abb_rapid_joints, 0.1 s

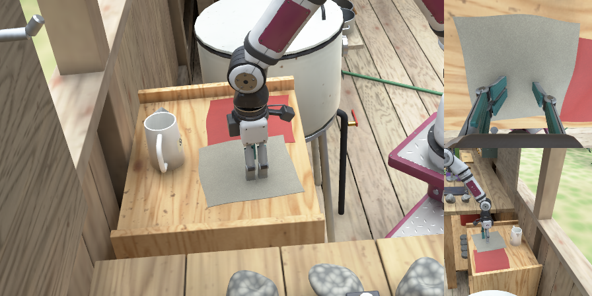R joints 24 30 -25 120 11 32 -17, 621 -327 820, -7 -9 -99, -62 -78 11, 55. Torso joints 310. Camera 1289 338 1590, -52 -60 -61, -69 71 -10
MoveAbsJ [24.2,29.9,-24.5,119.7,10.8,32.0,-16.6], vmax, fine, tool0;
g_MoveTo 55.4;
Set_torso [310.5];

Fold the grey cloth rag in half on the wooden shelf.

MoveAbsJ [23.5,29.9,-24.0,120.0,11.2,31.9,-15.8], vmax, fine, tool0;
